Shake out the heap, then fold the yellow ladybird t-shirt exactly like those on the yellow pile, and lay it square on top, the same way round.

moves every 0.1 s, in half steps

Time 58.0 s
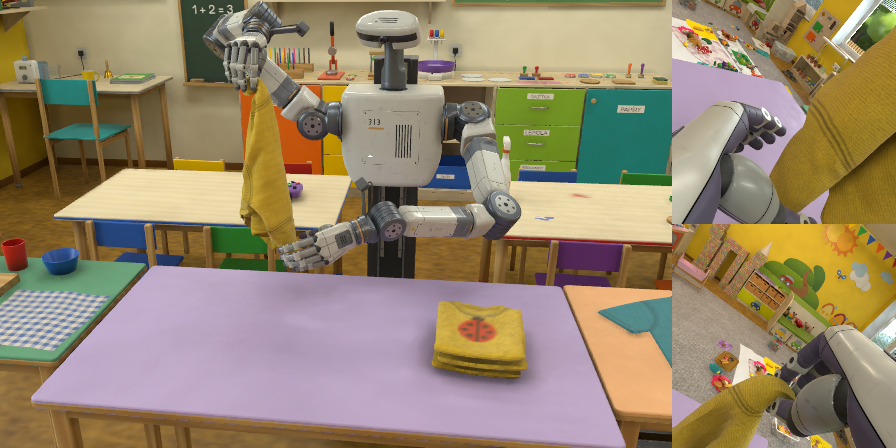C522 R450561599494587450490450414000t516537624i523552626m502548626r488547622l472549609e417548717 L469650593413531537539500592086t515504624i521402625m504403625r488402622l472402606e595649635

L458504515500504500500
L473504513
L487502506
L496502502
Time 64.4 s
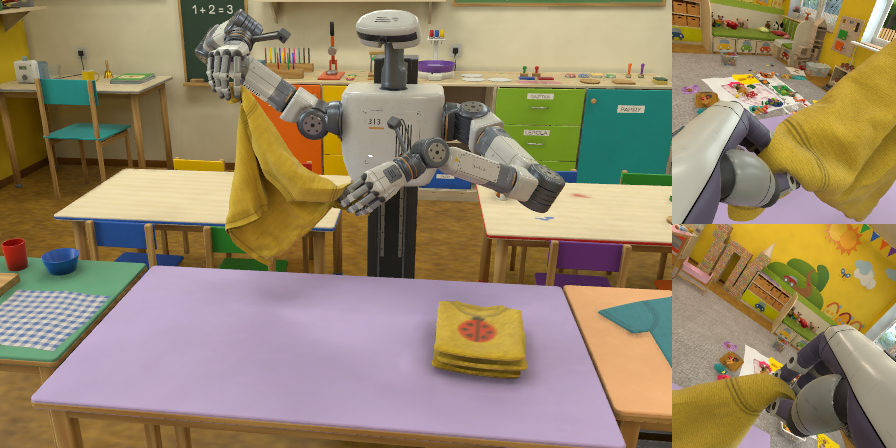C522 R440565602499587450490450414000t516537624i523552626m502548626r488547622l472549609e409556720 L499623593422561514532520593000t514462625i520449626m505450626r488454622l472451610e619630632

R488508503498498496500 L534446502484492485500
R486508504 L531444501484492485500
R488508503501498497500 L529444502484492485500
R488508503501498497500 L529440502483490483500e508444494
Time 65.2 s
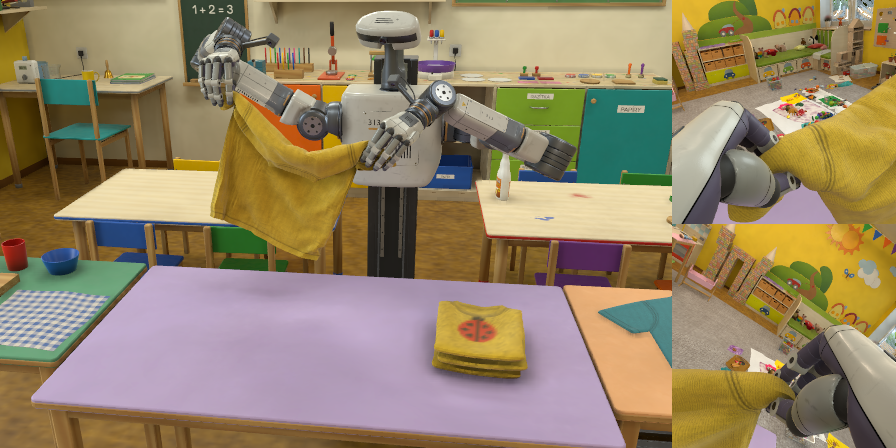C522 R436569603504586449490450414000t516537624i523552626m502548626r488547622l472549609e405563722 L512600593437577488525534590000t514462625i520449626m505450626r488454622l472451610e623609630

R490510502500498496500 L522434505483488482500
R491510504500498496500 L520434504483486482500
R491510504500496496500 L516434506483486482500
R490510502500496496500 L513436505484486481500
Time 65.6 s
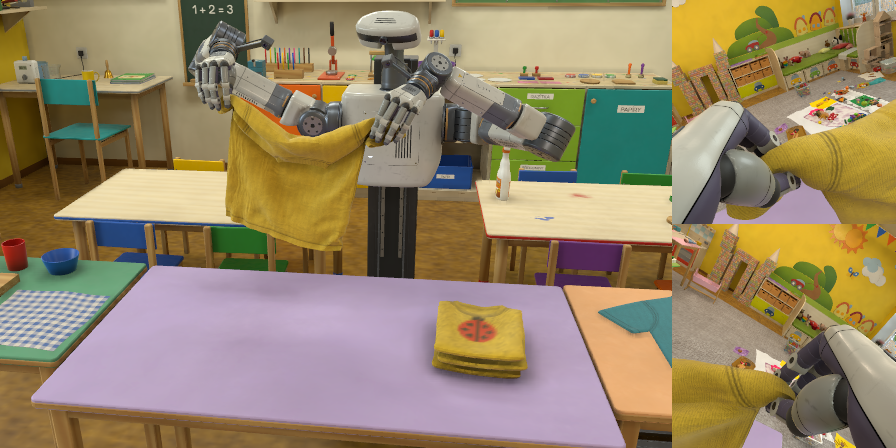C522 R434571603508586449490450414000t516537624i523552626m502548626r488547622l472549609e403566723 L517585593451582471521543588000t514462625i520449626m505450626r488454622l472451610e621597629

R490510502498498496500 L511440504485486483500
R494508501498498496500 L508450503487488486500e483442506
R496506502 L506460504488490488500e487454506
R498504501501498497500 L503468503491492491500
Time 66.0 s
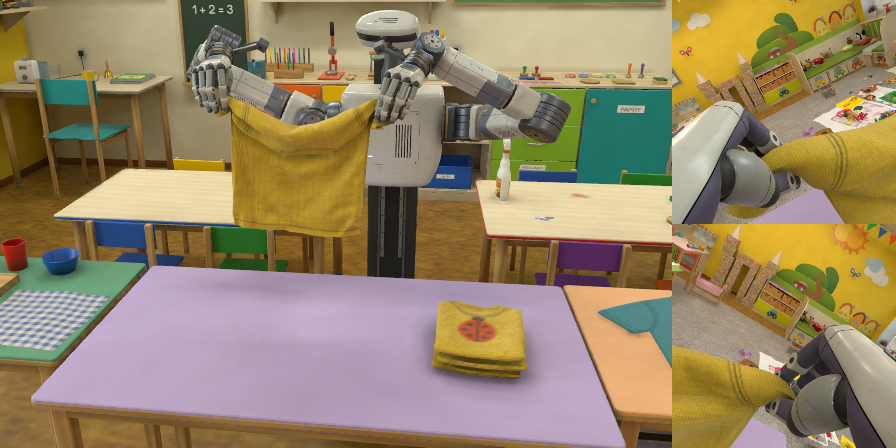C522 R433573604511585449490450414000t516537624i523552626m502548626r488547622l472549609e401569723 L519575593462584460519549585000t514462625i520449626m505450626r488454622l472451610e617586630

R498504501 L503478501495494494500
hold
hold
L501500502
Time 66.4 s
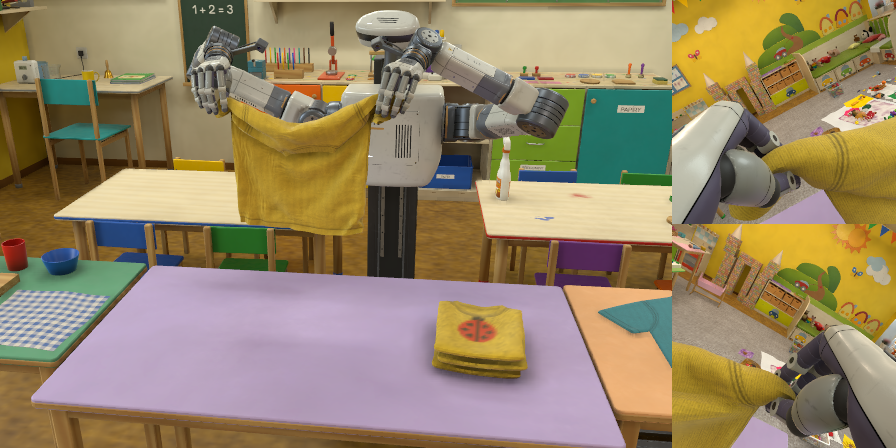C522 R432573604511585449490450414000t516537624i523552626m502548626r488547622l472549609e401570723 L519573593465584458518550585000t514462625i520449626m505450626r488454622l472451610e616584630

hold
hold
hold
hold
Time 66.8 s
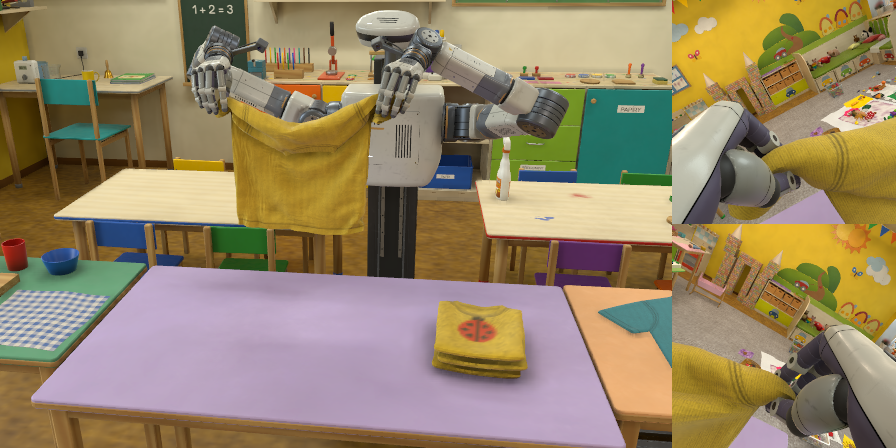C522 R432573604511585449490450414000t516537624i523552626m502548626r488547622l472549609e401570723 L520573594465584458518550585000t514462625i520449626m505450626r488454622l472451610e616584630

hold
hold
hold
hold
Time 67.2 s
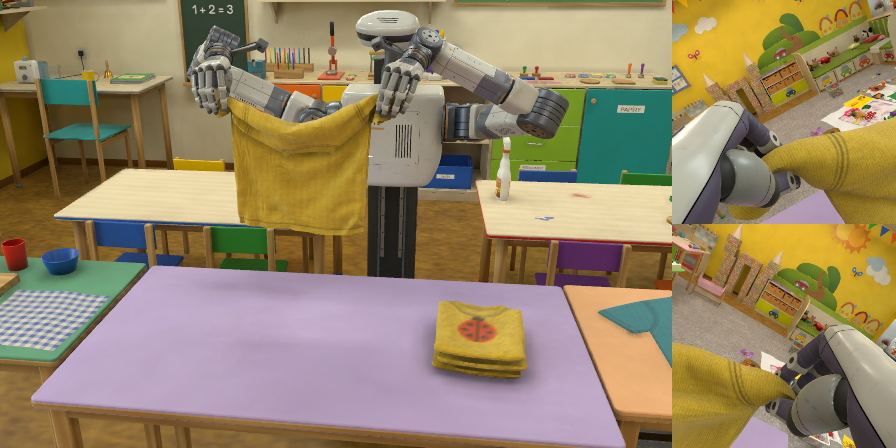C522 R432573604511585449490450414000t516537624i523552626m502548626r488547622l472549609e401570723 L520573594465584458518550585000t514462625i520449626m505450626r488454622l472451610e616584630

hold
hold
hold
hold
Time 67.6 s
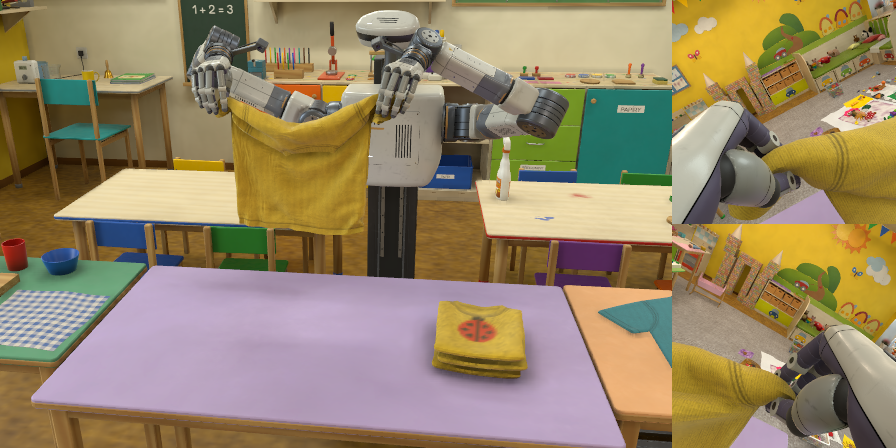C522 R432573604511585449490450414000t516537624i523552626m502548626r488547622l472549609e401570723 L520573594465584458518550585000t514462625i520449626m505450626r488454622l472451610e616584630

hold
hold
hold
R496482502489500501500 L503480501490500502500
R495460504478500501500 L505458502480500505500
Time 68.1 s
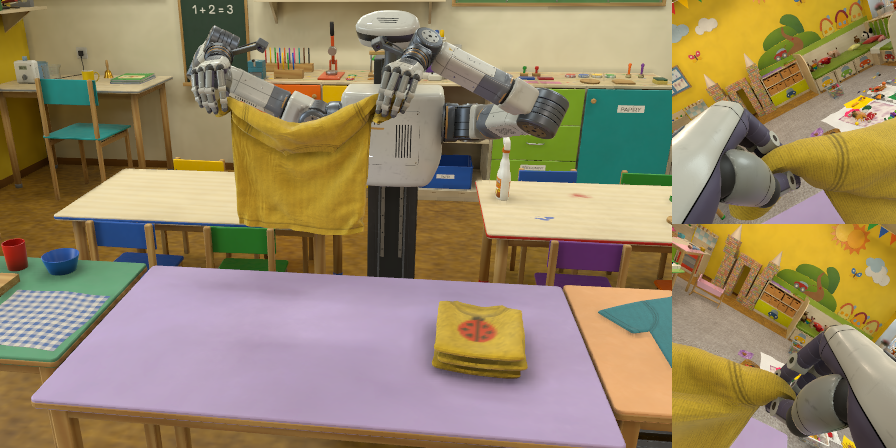C522 R432572604511584447490448415000t516537624i523552626m502548626r488547622l472549609e401571723 L520572593464583456518552584000t514462625i520449626m505450626r488454622l472451610e616583631

R493434508467500504500 L509434505466500507500
R494422507460500505500 L509424505460500508500
R495444504470500503500 L506446504472500506500
R498492496492500502500 L502492495494500501500
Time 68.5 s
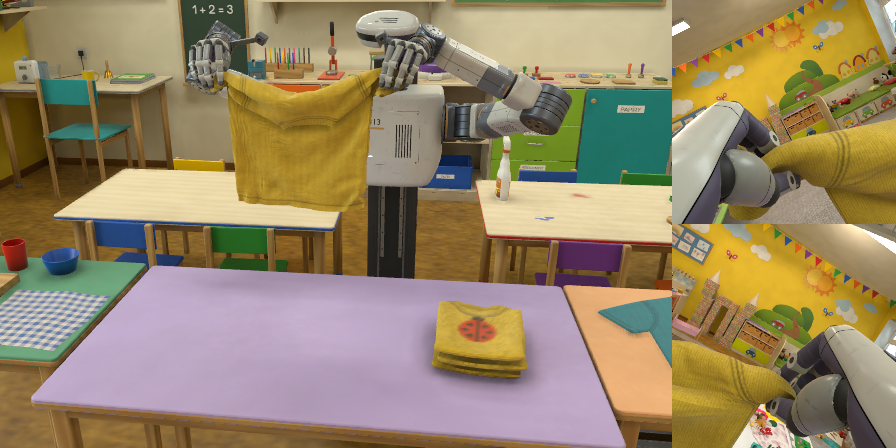C522 R431559604509570430492430429000t517537624i523553626m502548626r488547622l472549609e399574726 L521559594461569439515570570000t514461625i520449626m505450626r488454622l472451610e618581632

R495592465531500496500 L495590465531500495500e500528491
R494668439558500493500 L491666438557500489500e497554484
R495644447548500493500 L494644445549500491500
R498546481514500498500 L500548480516500497500
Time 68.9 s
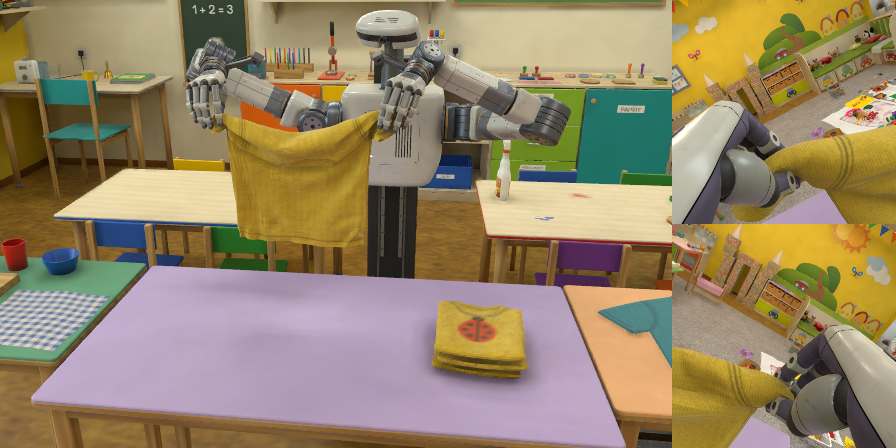C522 R430583596512586451490452413000t517537624i523553626m502548626r488547622l472549609e401569719 L520583585465585460518548586000t514461625i520449626m505450626r488454622l472451610e618589630

R503400545465500505500 L506400546466500507500
R509308591431500508500 L510308592432500514500e510434522
R509340577442500507500 L510340579441500512500e507440521
R504454522483500501500 L502454523482498504500
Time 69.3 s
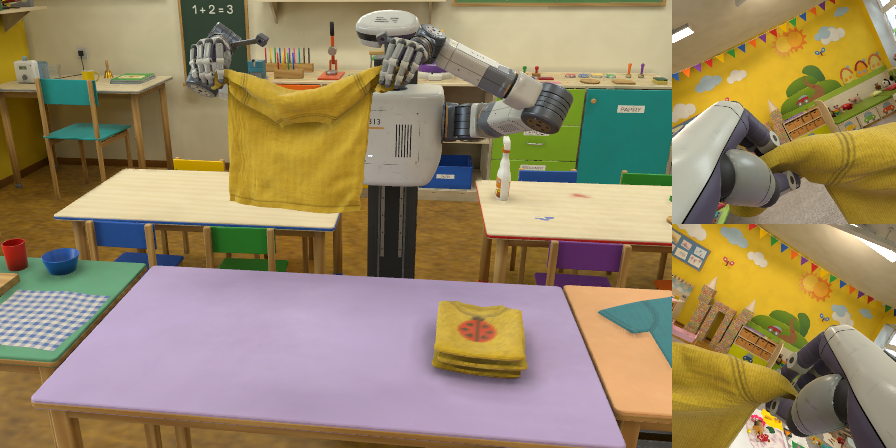C522 R431556608509567426492427433000t517538624i523553626m502548626r488547622l472549609e399577728 L521556597460566436514573566000t514461625i520449626m505450626r488454622l472451610e619580632

R496600444536500497500e509476472 L494600443534498493500
R489690406569500492500e521448437 L489690406568500486500
R492654431557500494500 L492654431556502487500
R499546483517500499500 L499548483518502496500
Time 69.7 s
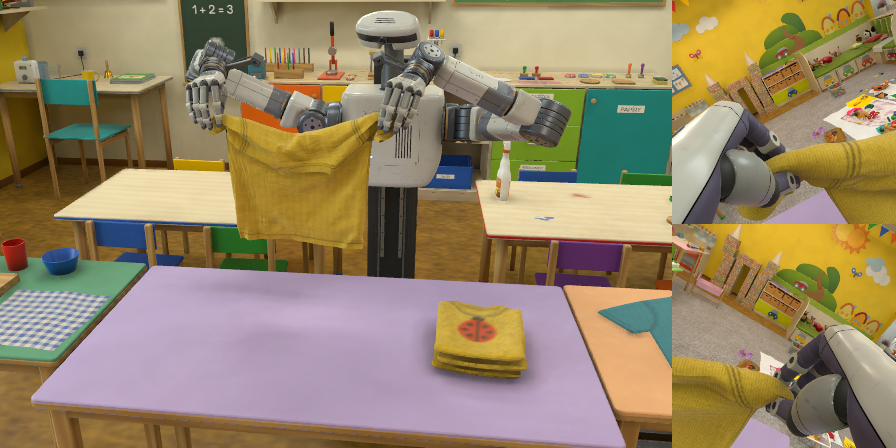C522 R430583596511586451490452413000t517537624i523553626m502548626r488547622l472549609e401570719 L520583585465585460518548586000t514461625i520449626m505450626r488454622l472451610e617590629

R503404549462500504500 L507404548462500509500
R505314588425500509500 L512314587426498517500e517438523
R506344574437500507500 L510342575437500512500e514446520
R504442527 L505440529471500505500e507478510
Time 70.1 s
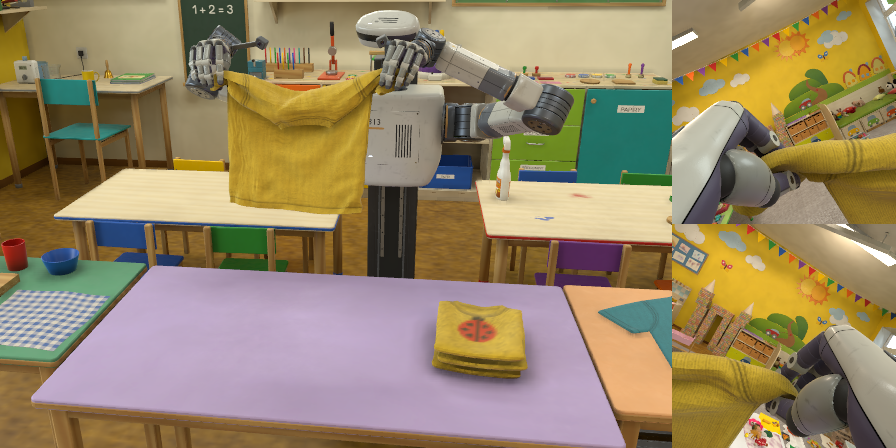C522 R431557608508565424492425434000t517538624i523553626m502548626r488547622l472549609e398578728 L521556597460564434514575564000t514461625i520449626m505450626r488454622l472451610e619581632

R497570466504500498500 L499574465504500500500e510538493
R492656435516500497500 L497658431517500499500e517582485
R492638451506500499500 L496638449506500499500
R495562485487500501500 L499562483487500501500
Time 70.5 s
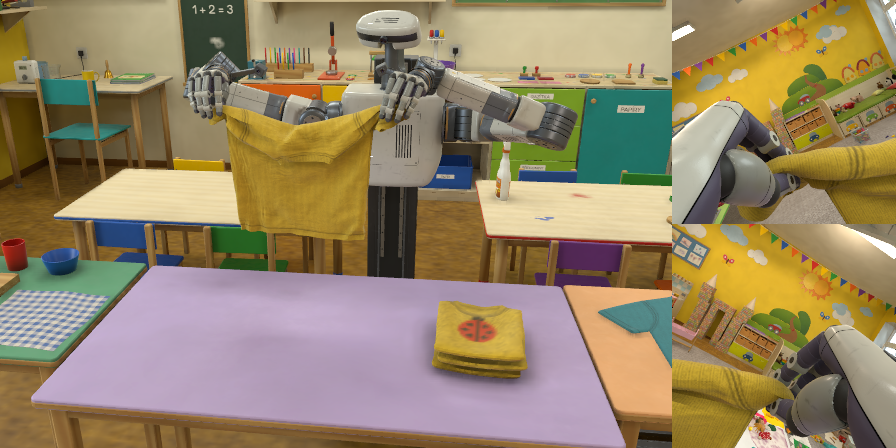C522 R430578599509568427492428431000t517538624i523553626m502548626r488547622l472549609e396585725 L521578588460566437514573567000t514461625i520449626m505450626r488454622l472451610e622593631

R499508507477500502500 L502508508478500504500
R500498509477500502500 L502500510478500504500
R500502500484500503500 L501502502486500504500
L500504496495500503500
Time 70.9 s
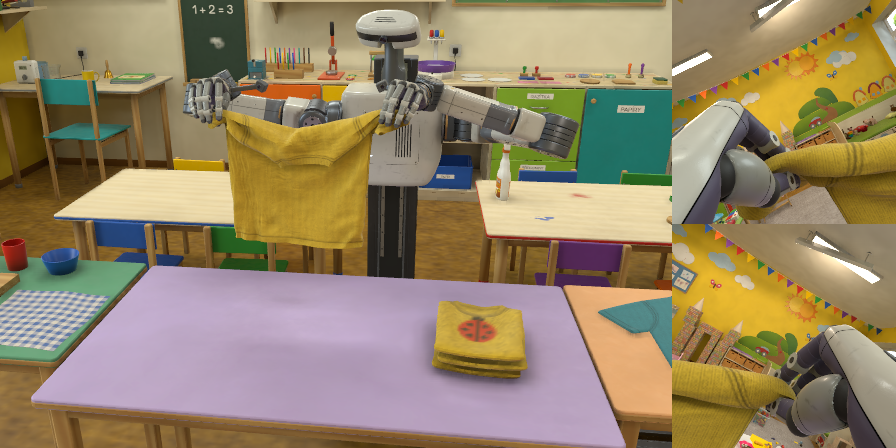C522 R430578600508557418493418443000t517538624i523553626m502548626r488547622l472549609e394594725 L521578589459556428512582557000t514461625i520449626m505450626r488454622l472451610e624598631

hold
hold
hold
hold
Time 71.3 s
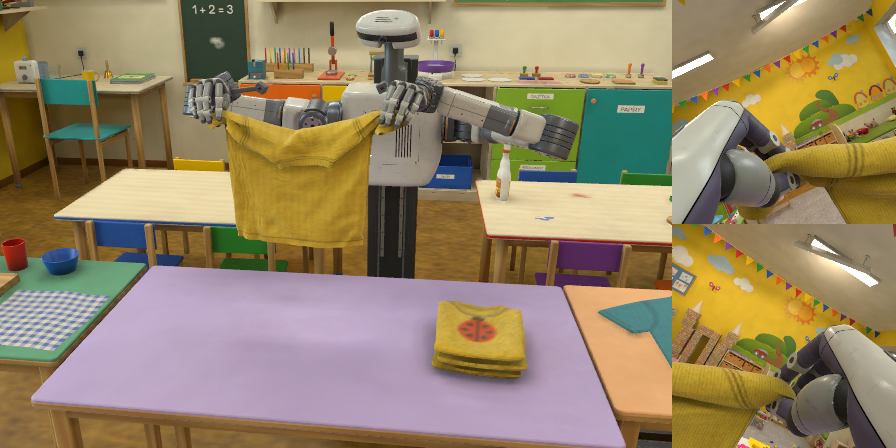C522 R430578600507556418493418443000t517538624i523553626m502548626r488547622l472549609e394594725 L521578589458555428512582556000t514461625i520449626m505450626r488454622l472451610e624598631

hold
hold
hold
hold
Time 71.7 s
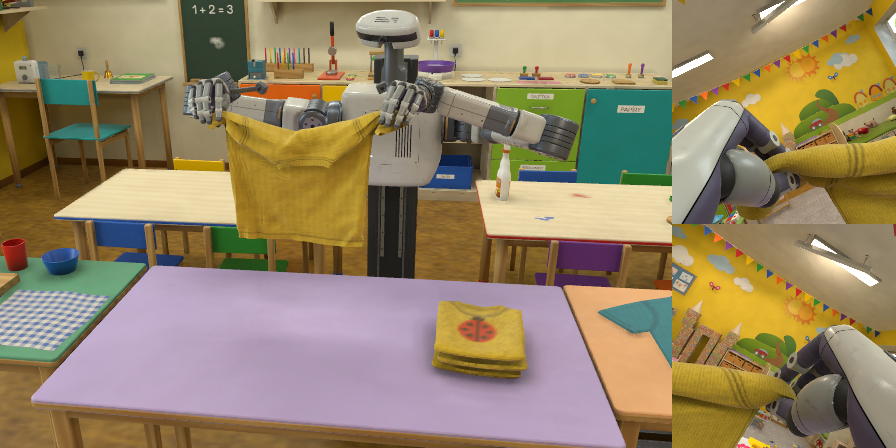C522 R429578599507556418493418443000t517538624i523553626m502548626r488547622l472549609e394594725 L521578589458555428512582556000t514461625i520449626m505450626r488454622l472451610e624598631

hold
hold
hold
hold
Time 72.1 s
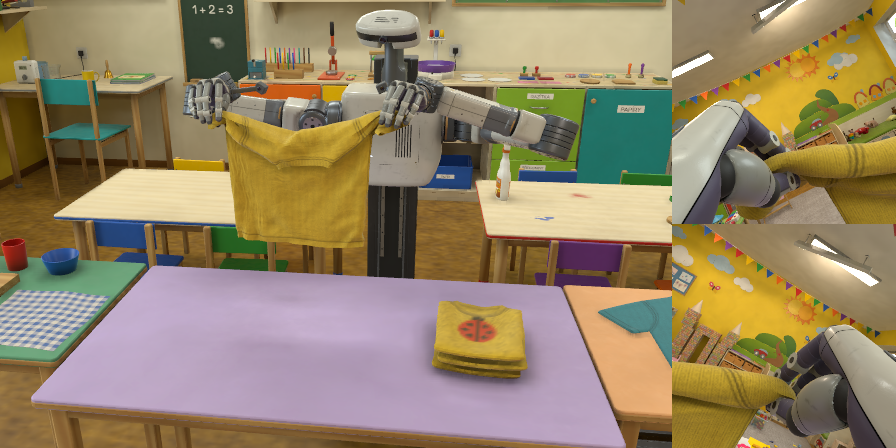C522 R429578599507556418493418443000t517538624i523553626m502548626r488547622l472549609e394594725 L521579588458555428512582556000t514461625i520449626m505450626r488454622l472451610e624598631

hold
hold
hold
hold
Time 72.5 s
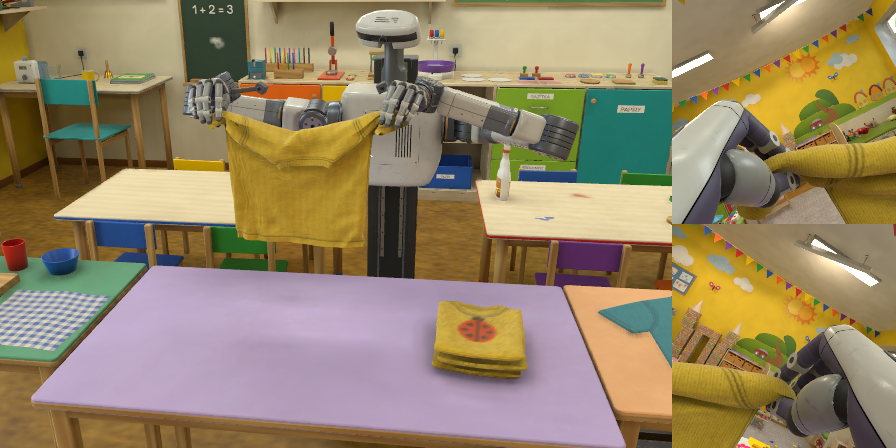C522 R429578599507556418493418443000t517538624i523553626m502548626r488547622l472549609e394594725 L521579588458555428512582556000t514461625i520449626m505450626r488454622l472451610e624598631

hold
hold
hold
hold
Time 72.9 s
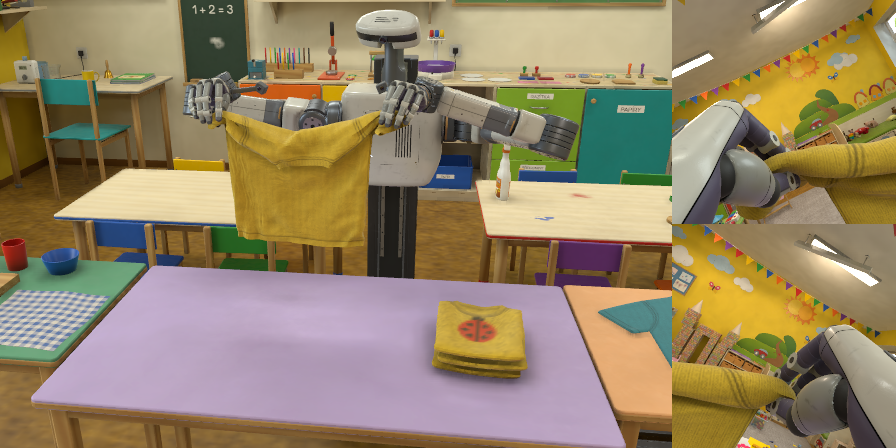C522 R429578599507556418493418443000t517538624i523553626m502548626r488547622l472549609e394594725 L521579588458555428512582556000t514461625i520449626m505450626r488454622l472451610e624598631

hold
hold
hold
hold
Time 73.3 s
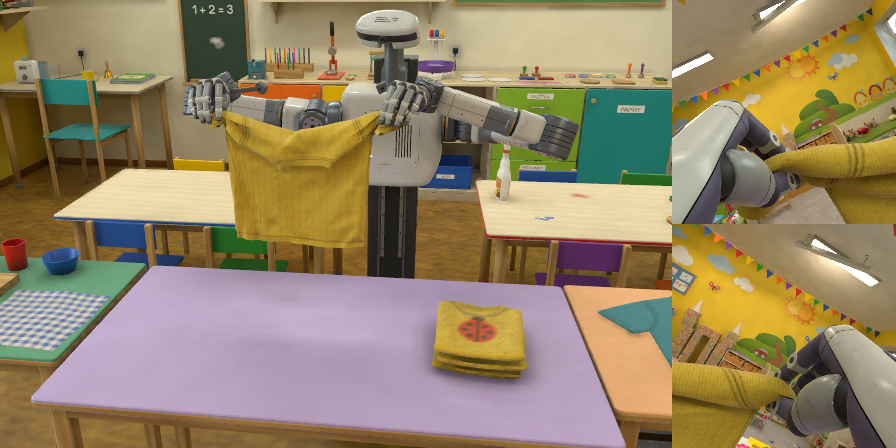C522 R429578599507556418493418443000t517538624i523553626m502548626r488547622l472549609e394594725 L521579588458555428512582556000t514461625i520449626m505450626r488454622l472451610e624598631

hold
hold
hold
hold
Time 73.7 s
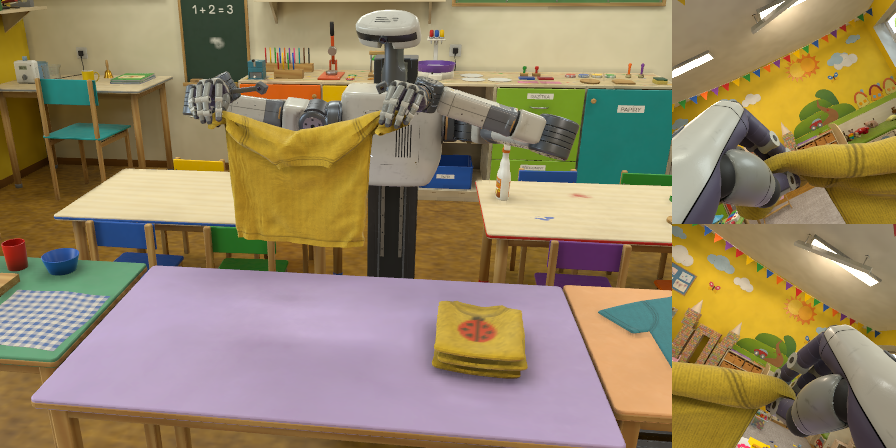C522 R429578599507556418493418443000t517538624i523553626m502548626r488547622l472549609e394594725 L521579588458555428512582556000t514461625i520449626m505450626r488454622l472451610e624598631

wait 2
R500502504502500499500 L502500504502500499500
R502504508504500498500 L502502508504500498500
R502504514506500499500 L502506514505500497500
R502506519509500500500 L501508517508500498500
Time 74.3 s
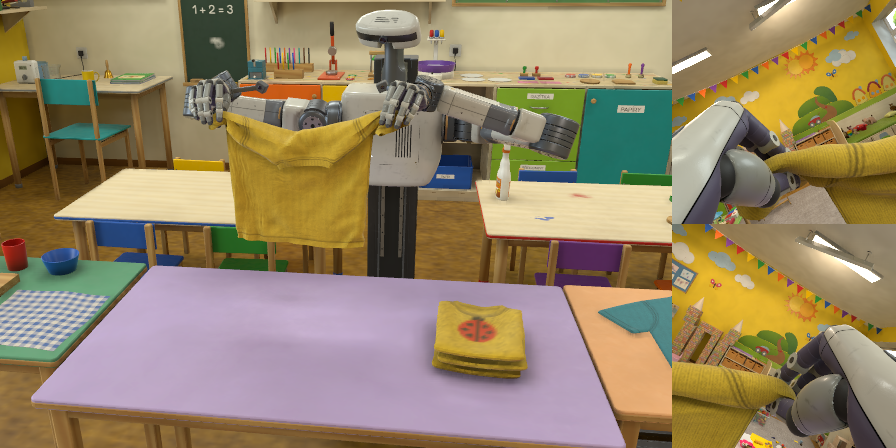C522 R430579601508558419493419441000t517538624i523553626m502548626r488547622l472549609e394596726 L521579590459557429512580558000t514461625i520449626m505450626r488454622l472451610e624597631

R502510523511500499500 L501510522510500498500
R503514525514500498500 L503512525512500497500
R503516530514500498500 L504516531516500497500
R504518531517500499500 L504518533516500497500e501488502
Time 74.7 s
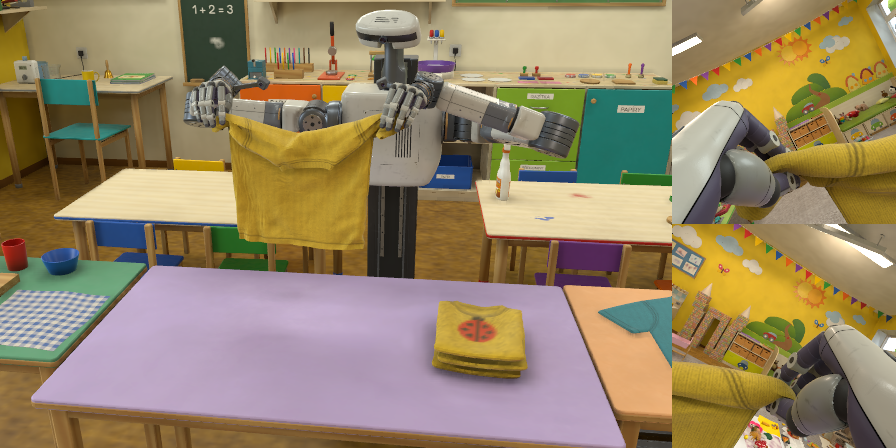C522 R430582606508565425492425434000t517538624i523553626m502548626r488547622l472549609e393601727 L522582595460564434514575565000t514461625i520449626m505450626r488454622l472451610e624596631

R505522535519500498500 L503522536518500496500e498488501
R505524540519500498500 L504524538518500496500e498490501
R506530541519500498500 L504530542520500495500e497492499
R504534542519500498500 L504532542520500495500
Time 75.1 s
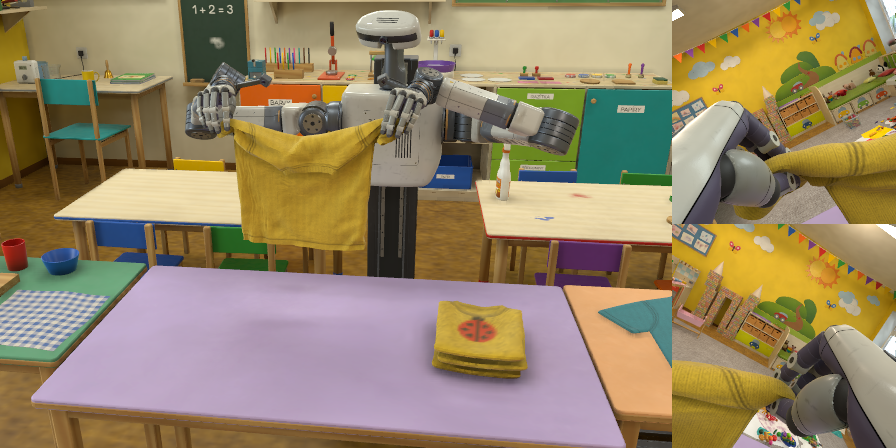C522 R431587614509574433491434425000t517538624i523553626m502548626r488547622l472549609e393610727 L523588603462573443515566574000t514461625i520449626m505450626r488454622l472451610e623594631

R505536540519500498500 L504536542518500496500
R505536540519500498500 L505538540518500496500
R504538538517500499500 L504540538516500497500
R503540536514500498500 L505540535514500496500
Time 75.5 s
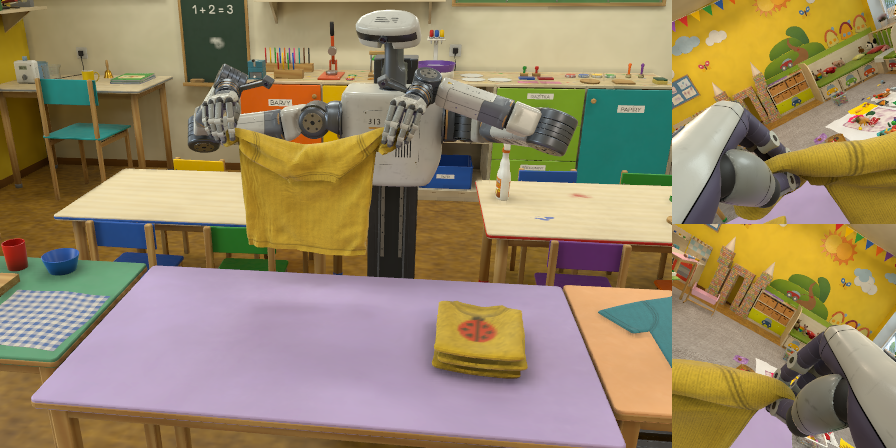C522 R432595623510582443490444418000t517538624i523553626m502548626r488547622l472549609e394619727 L524595612463580452517556581000t514461625i520449626m505450626r488454622l472451610e622595630

R502542532513500499500 L504542533512500497500
R504542531511500499500 L504542531510500498500
R504544531509500500500e513550509 L503544530508500498500e497510497
R504548531508500498500 L503548530508500498500e497512497
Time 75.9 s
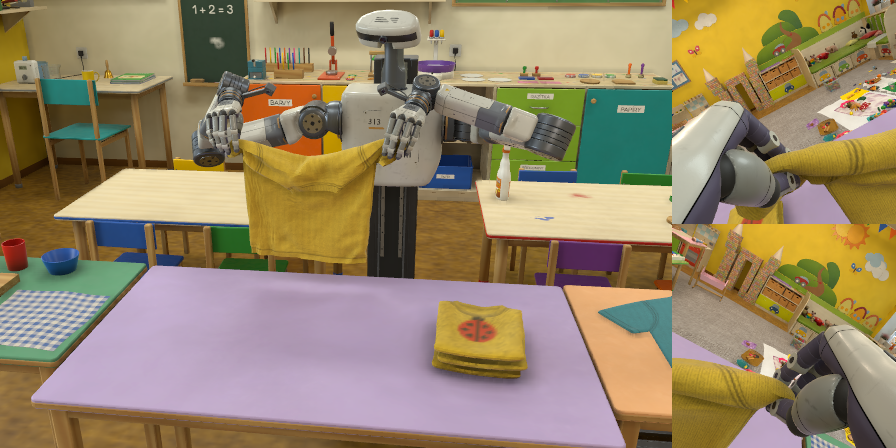C522 R433604630511585449490450414000t517538624i523553626m502548625r488547622l472549609e396630728 L525604619465584458518550585000t514461625i520449626m505450626r488454622l472451610e621598630

R505552529508500498500 L503552530508500498500e498518496
R504554527506500499500 L503554530
R504554522504500500500 L503554521504500498500
R501550517 L500548513504500498500
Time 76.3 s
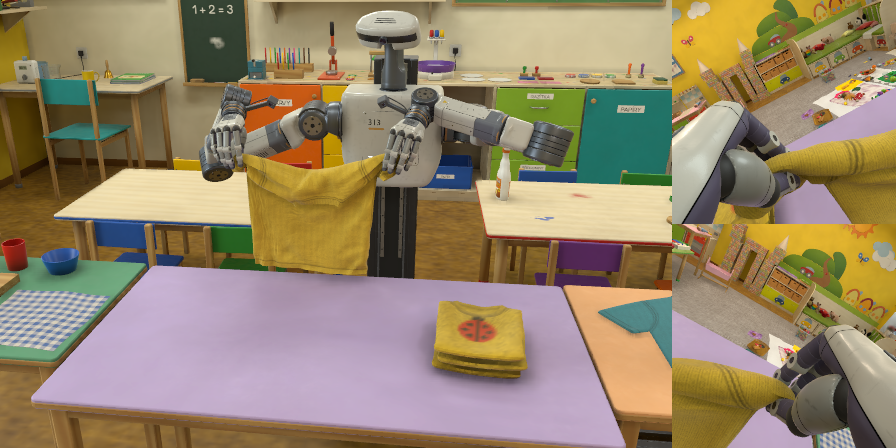C522 R434614635512587452489453412000t517538624i523553626m502548625r488547622l472549609e401643731 L525614624465585461518547587000t514461625i520449626m505450626r488454622l472451610e621602629

R500548504 L499530507504500498500
R499544494
R499526494
R499510498
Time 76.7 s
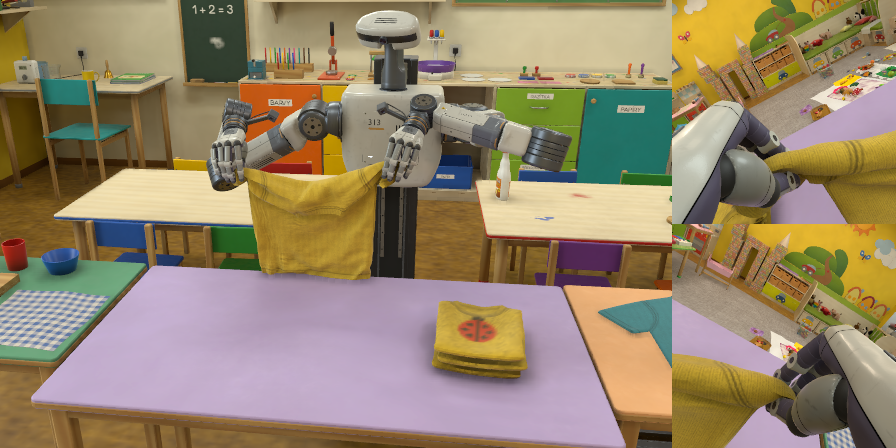C522 R434623635512587453489454412000t517538624i523553626m502548625r488547622l472549609e406650734 L525619625466586463518545587000t514461625i520449626m505450626r488454622l472451610e620605629

L500500500
hold
hold
E501507
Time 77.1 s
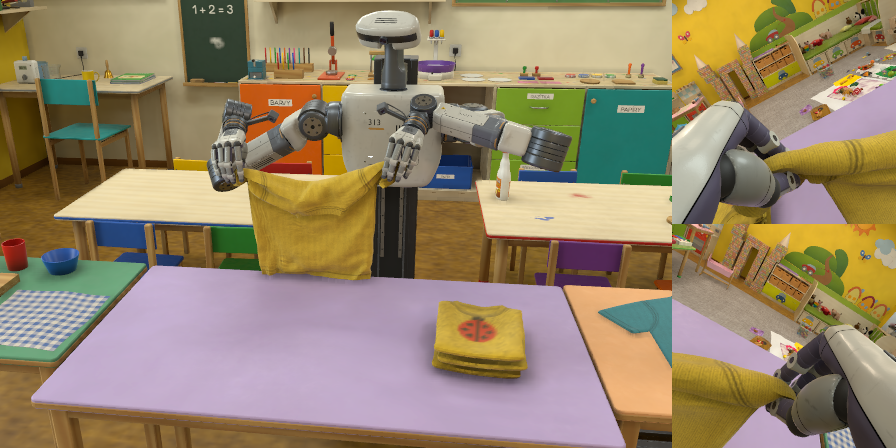C522 R434624635511587453489454412000t517538624i523553626m502548625r488547622l472549609e406650734 L525619625466586463518545587000t514461625i520449626m505450626r488454622l472451610e620605628

E504527
E507549
E509558
E507544
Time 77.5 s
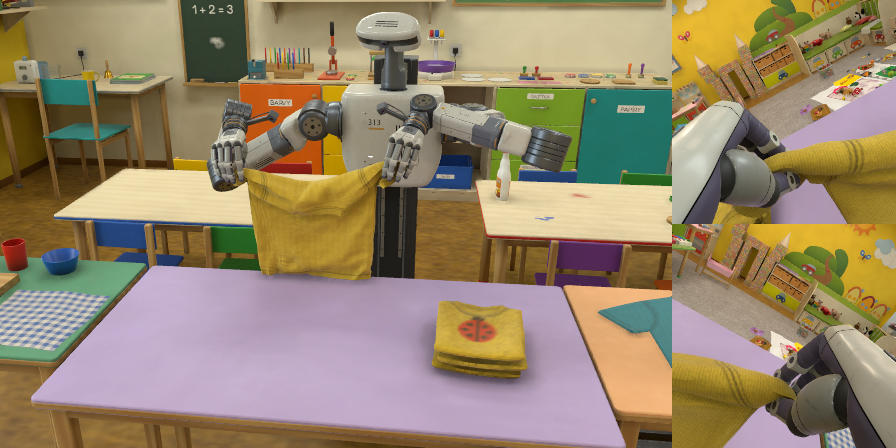C522 R434624635511587453489454412000t517538624i523553626m502548625r488547622l472549609e406650734 L525619625466586463518545587000t514461625i520449626m505450626r488454622l472451610e620605628

hold
hold
hold
hold
hold
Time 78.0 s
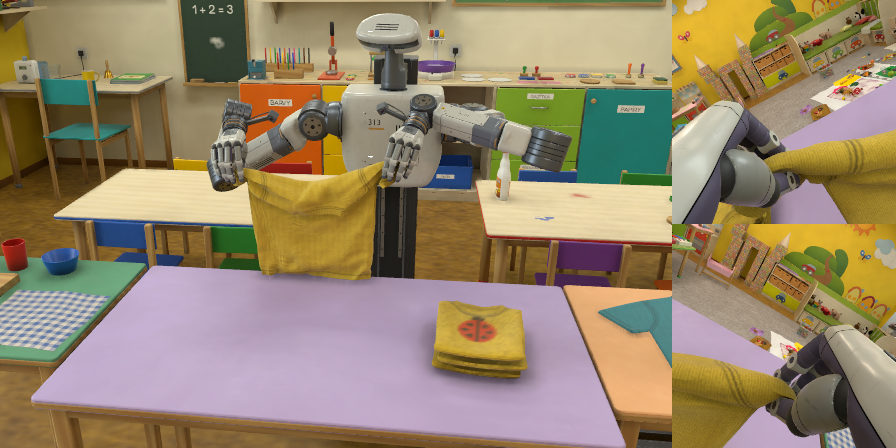C522 R434623635511587453489454412000t517538624i523553626m502548625r488547622l472549609e406650734 L525619625466586463518545587000t514461625i520449626m505450626r488454622l472451610e620605628

hold
R500502496498500501500 L500504496
R500504489 L500508489498500501500
R499506481497500499500 L499514481496500502500
R496506476496500500500 L497518473496500502500
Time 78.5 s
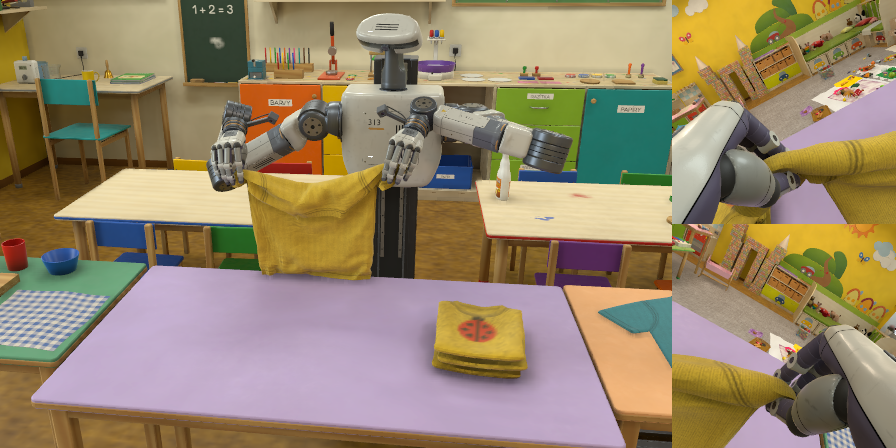C522 R434624633511587452489453412000t517538624i523553626m502548625r488547622l472549609e406650733 L525620623466586462518546587000t514461625i520449626m505450626r488454622l472451610e621606629

R496512469496498500500 L499526466494500502500
R496516465494498500500 L496530460494500500500
R497520462494500500500 L497534458492500501500e519526509
R495522461492500501500 L496536458492500501500e516522508
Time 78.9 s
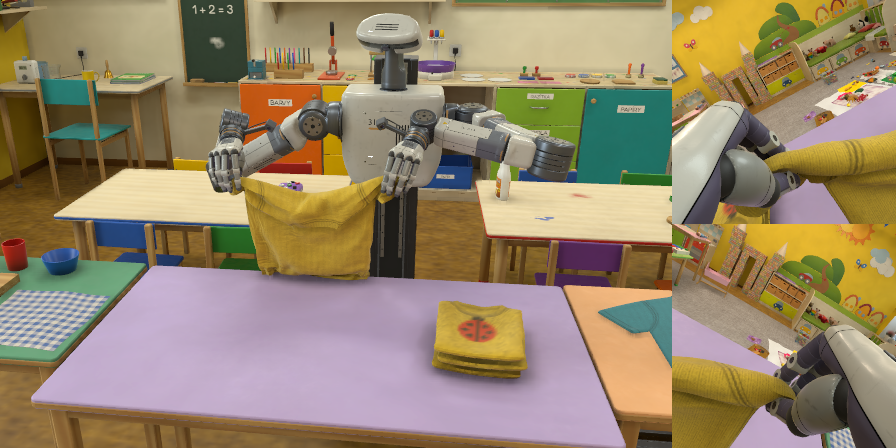C522 R433627626512585449490449414000t517538624i523553626m502548625r488547622l472549609e406651732 L524626615465584458518550585000t514461625i520449626m505450626r488454622l472451610e624611630

R495526461492500501500 L496536460491500504500
R495532461490500502500 L495538461491502504500
R495536463489500500500 L496538460488500503500
R497540462487500501500 L497540462488500503500
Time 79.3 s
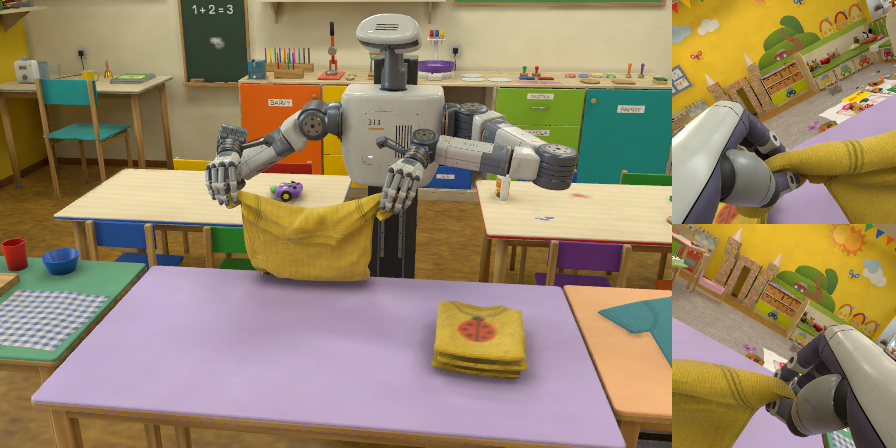C522 R432633618511582443491444418000t517538624i523553626m502548625r488547622l472549609e408655731 L523634607463580452517556581000t514461625i520449626m505450626r488454622l472451610e627617632

R495540463487500501500 L495540463488500503500
R495542461487500501500 L495540463490500502500e503524507
R495542461490502502500 L496538460490500502500e503520507
R495542461490502502500 L496538460490500502500e503522507
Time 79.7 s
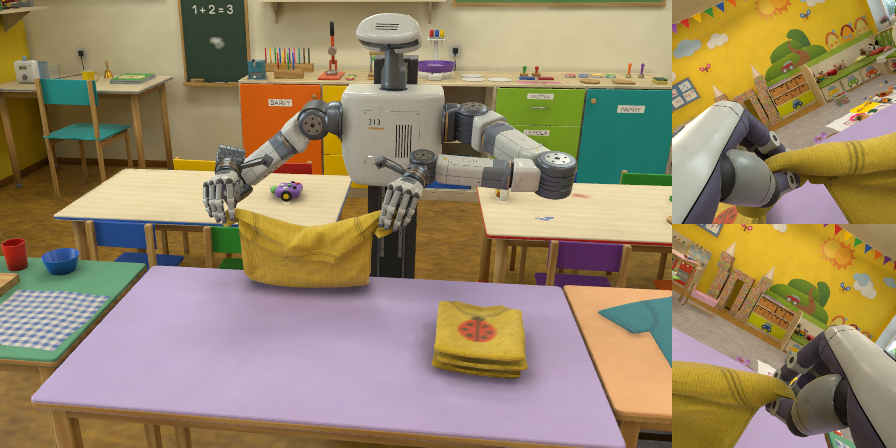C522 R431640611511577437491438422000t517538624i523553626m502548626r488547622l472549609e413661729 L523641600463576447516561577000t514461625i520449626m505450626r488454622l472451610e628623634

R496538460490500502500 L496538460490500502500e500524506
R496536458492500501500 L496536458492500501500
R495534457492500501500 L495534457493500503500
R495536457492500501500 L495534457493500503500
